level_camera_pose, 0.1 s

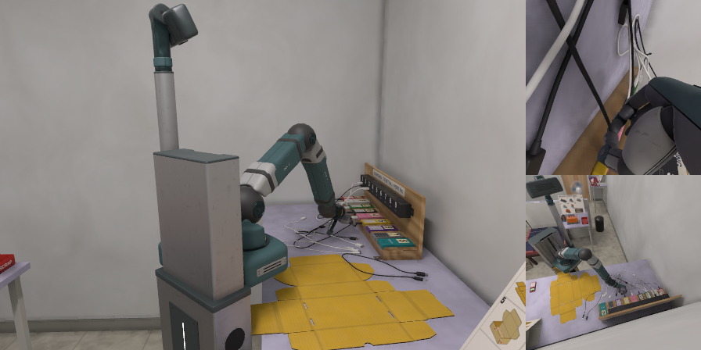R 392 539 1508, 85 50 16, -19 0 98, 0, tips 18 39 106, 20 51 107, 7 44 68. Base. Camera 580, -1 20 98, 100 3 0
R598635627585550516481500598000t500500500i500500500m500500500 B500500500

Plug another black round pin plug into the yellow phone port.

R601635627585550515482500598000t502519487i504483486m500500498
